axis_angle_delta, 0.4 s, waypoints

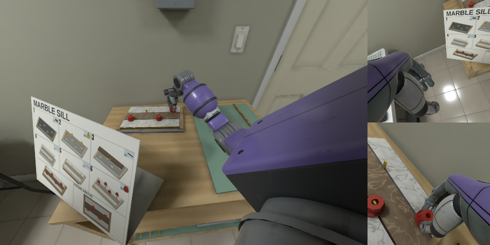R 587 -459 56, 0 0 -100, 93 -36 0, 17, tips 15 31 124, 24 62 125, 6 62 125, -10 41 58. L 558 293 435, -37 20 -91, -79 44 42, 30, tips 15 -24 125, 23 -69 125, 6 -69 125, -10 -40 66. Base. Head -49 41. Camera 154 -63 459, 50 -56 -66, -75 -66 0

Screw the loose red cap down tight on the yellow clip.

right position: 0.1 -0.1 -0.1; rotation: -0.01 0.01 -1.00 49.1; gripper: 0.2; thumb: 0.2 1.3 -0.4; index: -0.1 -0.6 -0.1; middle: 0.0 -0.6 -0.2; ring: 0.0 0.1 -0.2
left position: 0.0 -0.1 0.0; gripper: 3.0; thumb: 0.0 0.0 0.0; middle: 0.0 0.0 0.1; ring: 0.0 0.0 0.0
base: 0.0 0.0 0.0
head: 0.2 0.0
